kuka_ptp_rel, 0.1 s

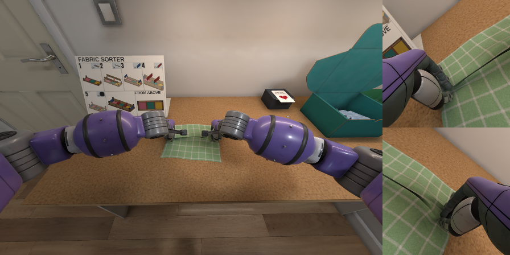R joints 88 40 -74 109 30 -76 68, 548 -104 14, 1 1 -100, 100 1 1, 0, tips 16 44 122, 20 59 124, 4 59 124, -13 55 121. L joints 97 38 -85 108 32 -75 77, 551 90 14, 1 0 -100, -100 -1 -1, 1, tips 16 -43 122, 21 -58 124, 4 -58 124, -12 -56 122. Torso joints 362. Base. Head 0 46. Camera 186 0 463, 70 0 -72, 0 -100 0

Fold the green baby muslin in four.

L: GRIP(0.0)
